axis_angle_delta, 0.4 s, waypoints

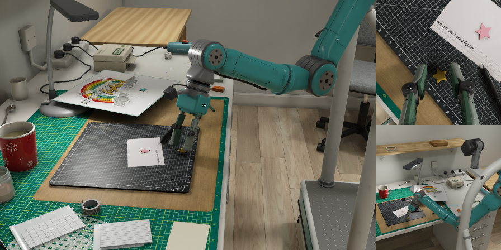R 843 423 779, 24 34 -91, 81 -59 0, 33. Camera 712 1449 1344, 10 -89 -45, -99 -11 0

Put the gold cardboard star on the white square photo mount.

position: 0.1 0.1 -0.3; rotation: 0.58 -0.81 0.02 0.2
